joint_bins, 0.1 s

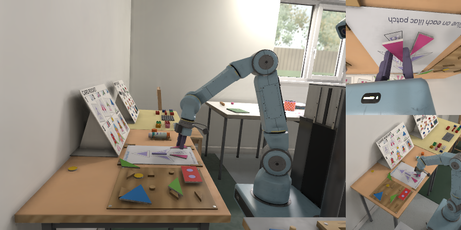R joints 24 10 16 121 -10 47 -40, 463 -52 34, 17 5 -98, -31 95 -1, 24. Torso joints 253. Base. Camera 571 870 349, -7 -98 -19, -100 6 6

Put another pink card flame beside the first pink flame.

128 129 128 129 129 125 129 64 128 128 128 128
